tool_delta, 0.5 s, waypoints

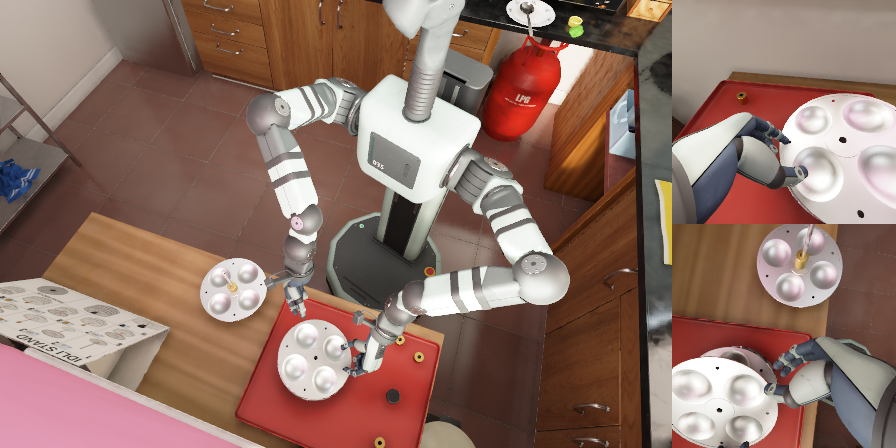R -85 935 286, 24 64 -73, -43 75 51, 20, tips 13 23 104, 20 56 106, 5 55 105, -9 34 55. L 29 975 184, -69 71 11, -16 -30 94, 24, tips 13 -14 104, 13 -64 105, 5 -37 62, -8 -34 55. Base. Camera 1049, 0 87 49, 100 0 0

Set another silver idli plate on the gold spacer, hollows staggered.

R504500521500498495501t500500500i500500500m500500500r500500500 L500500500500500500499t500500500i500499499m500500500r500500500 B500500500
